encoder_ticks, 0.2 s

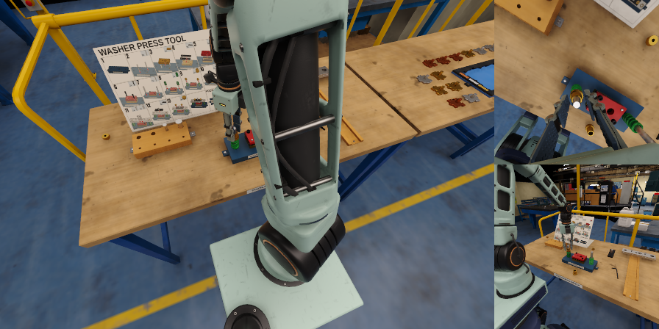R joints -24 17 -27 120 10 46 -55, 429 -2 113, 0 0 -100, 71 -70 0, 36. Torso joints 383. Base. Camera -15 111 625, 50 -18 -85, -34 -94 0
1777,2237,1738,3413,2166,2566,1421,36,383,0,0,2048

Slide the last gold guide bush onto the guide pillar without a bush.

1772,2218,1734,3404,2151,2591,1432,36,383,0,0,2048
